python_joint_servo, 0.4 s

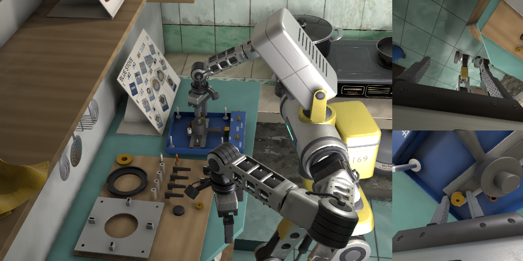R joints 39 92 -65 84 -85 65 -150, 315 -581 55, 0 0 -100, 62 78 0, 36. L joints 146 59 -125 121 -60 90 -127, 340 250 321, 0 0 -100, 0 -100 0, 110. Torso joints 411. Base. Camera 467 1188 1338, -6 -79 -61, -99 11 -5
right.servo_j([0.679, 1.610, -1.129, 1.465, -1.487, 1.127, -2.624])
right.gripper.move(0.036)
left.servo_j([2.549, 1.031, -2.182, 2.104, -1.047, 1.579, -2.216])
left.gripper.move(0.110)
torso.move(0.411)
base.move(0.000, 0.000, 0.000)

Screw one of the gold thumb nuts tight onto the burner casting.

right.servo_j([0.679, 1.610, -1.129, 1.464, -1.487, 1.126, -2.623])
right.gripper.move(0.019)
